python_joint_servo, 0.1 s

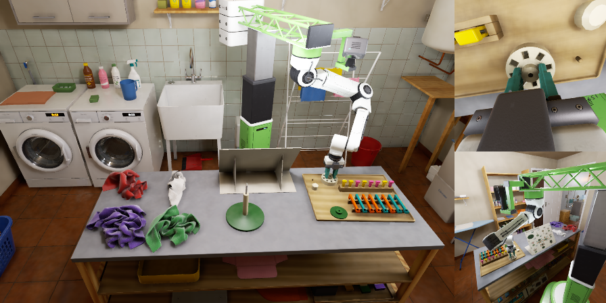R joints -76 74 132 114 -55 -62 -26, 582 89 44, 0 0 -100, -46 -89 0, 31. Torso joints 588. Base. Camera 1477 -1005 1074, -74 37 -56, 44 90 0
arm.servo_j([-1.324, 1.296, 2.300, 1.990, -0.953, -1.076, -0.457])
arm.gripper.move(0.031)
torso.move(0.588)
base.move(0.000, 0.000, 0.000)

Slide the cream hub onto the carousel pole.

arm.servo_j([-1.326, 1.305, 2.294, 2.002, -0.960, -1.081, -0.459])
arm.gripper.move(0.019)
